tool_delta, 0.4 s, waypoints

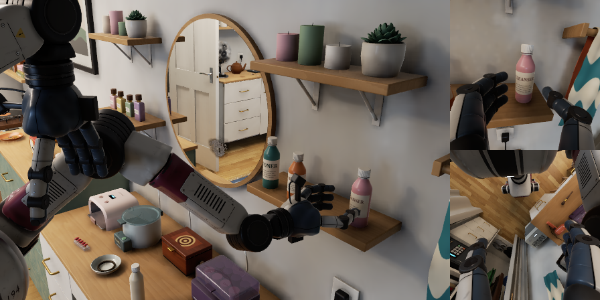R -224 252 527, 0 100 0, 11 0 99, 126, tips 0 -75 145, 23 74 147, 0 74 147, -23 74 147. L 252 423 795, 87 0 48, 48 0 -87, 58, tips 0 39 145, 23 -37 146, 0 -37 147, -23 -37 146. Camera 487, 0 35 94, 100 0 0

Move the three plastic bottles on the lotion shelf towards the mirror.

R500500500 L496500555500500500502t500501500i500499500m500499500r500499500
